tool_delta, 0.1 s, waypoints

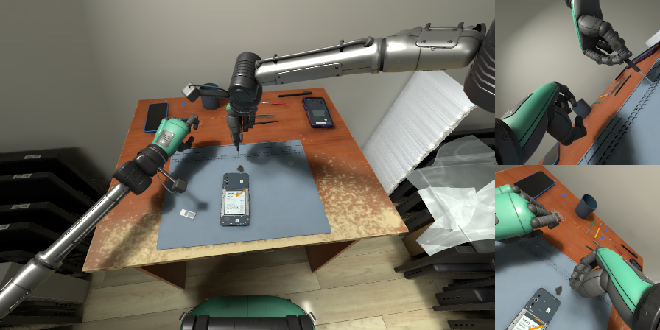R -30 407 393, 1 98 -22, -14 22 97, 0, tips 16 37 124, 21 49 122, 4 49 119, -9 33 67, -19 34 62. L -158 433 448, 24 63 73, -37 76 -53, 10, tips 17 -29 107, 18 -65 108, 7 -44 74, -10 -41 65, -21 -40 59. Base. Head 0 44. Camera 1258, 0 80 60, 100 0 0

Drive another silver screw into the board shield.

R493507498499507532500t501508498i500497499m501497499r500499501l500500500 L500500500500500500499t500499499i500500500m500500500r500500500l500500500 B501500500 E500500
